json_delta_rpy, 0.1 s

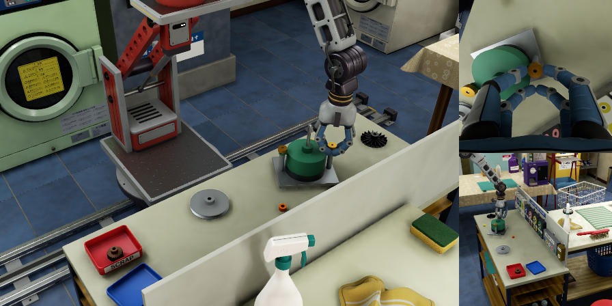R 825 76 97, 0 0 -100, 74 68 0, 23, tips 19 -19 147, 18 19 146, -18 7 143, -18 -7 143. Base. Camera 1548 -766 911, -65 45 -61, 57 82 0

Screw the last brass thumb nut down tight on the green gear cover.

{"arm": {"position": {"x": 0.8, "y": 1.0, "z": 0.0}, "rotation": {"roll": -0.1, "pitch": 0.0, "yaw": 5.5}, "thumb": {"thumb_x": -0.1, "thumb_y": -1.2, "thumb_z": 0.5}, "middle": {"middle_x": 0.0, "middle_y": 1.1, "middle_z": 0.3}, "ring": {"ring_x": 0.0, "ring_y": -1.1, "ring_z": 0.3}}}
